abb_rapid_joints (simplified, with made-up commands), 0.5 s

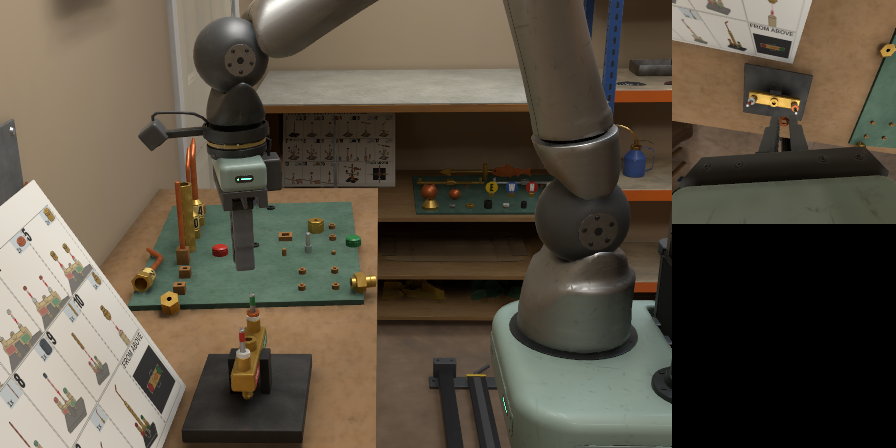R joints -9 10 14 108 -3 63 9, 448 161 178, 0 0 -100, 27 -96 0, 14. Torso joints 477. Base. Camera 291 1065 549, 5 -94 -35, -100 -5 -2
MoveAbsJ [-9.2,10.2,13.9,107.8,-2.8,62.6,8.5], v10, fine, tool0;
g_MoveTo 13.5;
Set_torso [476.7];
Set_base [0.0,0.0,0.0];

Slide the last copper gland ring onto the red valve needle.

MoveAbsJ [-15.5,16.7,16.2,105.1,-5.2,58.9,18.0], v200, fine, tool0;
g_MoveTo 0.0;
